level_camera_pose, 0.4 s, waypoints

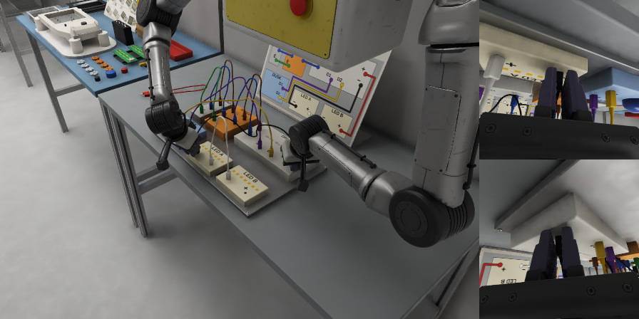R 146 649 807, -6 88 47, -99 0 -12, 11. L -149 653 883, 29 87 40, -80 0 59, 11. Base. Camera 714, -1 62 79, 100 1 0
R536662452494588547401500488011 L463663471529587540420500559011 B500500500

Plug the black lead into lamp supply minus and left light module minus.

R536662452494588546401500487023 L463663471528588539420500560023
